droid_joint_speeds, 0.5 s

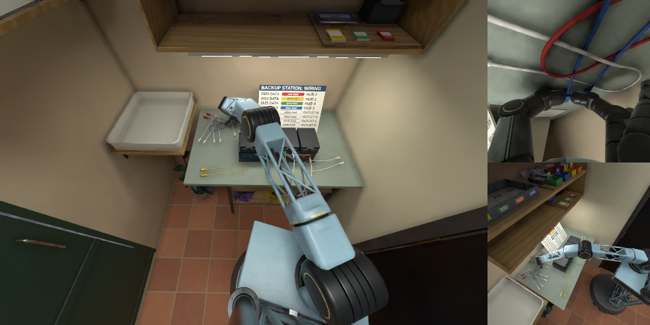R joints -36 78 5 45 -48 46 16, 925 503 12, 54 -19 -82, 57 80 19, 7, tips 0 -17 159, 30 124 157, 0 13 161, -30 119 162. Torso joints 598. Base. Camera 8 224 896, 53 16 -83, 28 -96 0

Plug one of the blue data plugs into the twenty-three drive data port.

[0.00, 0.01, 0.00, -0.01, 0.00, 0.00, 0.00, 1.00, 0.000, 0.036, -0.025, 0.000, -0.027, 0.019, 0.000, -0.050, -0.037, 0.000, -0.027, 0.023, 0.000, 0.000, 0.000, 0.000]
